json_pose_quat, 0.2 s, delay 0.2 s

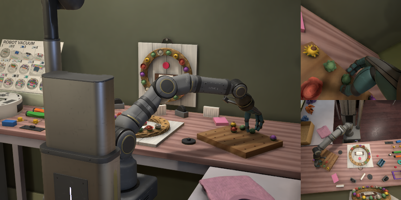R 576 -353 824, 0 0 -100, 81 -58 0, 37, tips 12 15 105, 20 65 106, 6 64 106. Base. Camera -1119 -681 1381, 88 41 -25, 43 -90 0
{"arm": {"position": [0.576, -0.353, 0.824], "rotation": [0.000, 0.889, 0.457, -0.002], "gripper": 0.037, "thumb": [0.012, 0.015, 0.105], "index": [0.020, 0.065, 0.106], "middle": [0.006, 0.064, 0.106]}, "base": [0.000, 0.000, 0.000]}

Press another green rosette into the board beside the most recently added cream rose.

{"arm": {"position": [0.576, -0.354, 0.823], "gripper": 0.013, "thumb": [0.012, 0.021, 0.105], "index": [0.020, 0.055, 0.106], "middle": [0.006, 0.054, 0.106]}}
